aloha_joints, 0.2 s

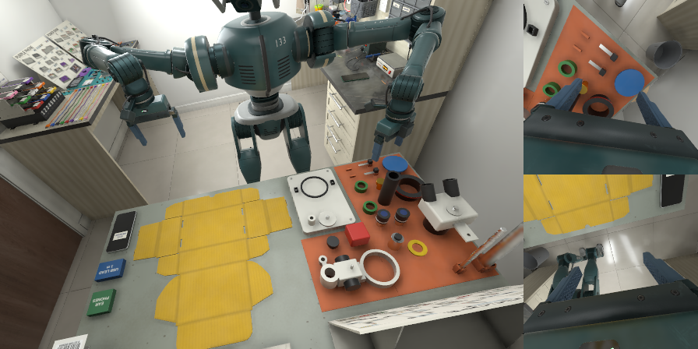R joints 1 109 15 123 -65 92 -144, 320 -358 246, 0 0 -100, 0 -100 0, 110. L joints 106 65 -113 108 -86 80 -114, 431 319 103, 0 0 -100, -42 91 0, 98. Torso joints 404. Base. Camera 960 -92 667, -69 1 -73, 15 98 -14
[1.851, 1.128, -1.969, 1.884, -1.500, 1.395, -1.984, 0.89, 0.017, 1.901, 0.265, 2.152, -1.141, 1.613, -2.510, 1.00, 0.404, 0.000, 0.000, 0.000]

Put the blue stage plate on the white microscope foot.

[1.797, 1.211, -1.994, 1.850, -1.555, 1.351, -2.019, 0.89, 0.017, 1.900, 0.264, 2.151, -1.142, 1.613, -2.511, 1.00, 0.404, 0.000, 0.000, 0.000]
